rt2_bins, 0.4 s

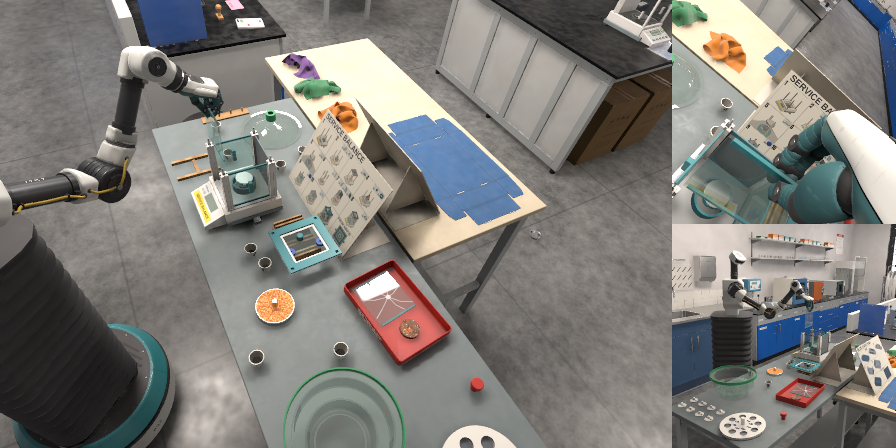R 600 -330 391, 8 -4 -100, 83 -55 9, 0, tips 15 41 124, 23 53 125, 6 52 126, -11 43 56, -22 42 51. Base. Camera -201 -1007 1123, 61 21 -76, 39 -92 6

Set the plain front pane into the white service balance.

0 127 129 126 129 129 124 255 128 128 128 128 128 128 128 128 128 128 128 128 128 128 128 128 128 128
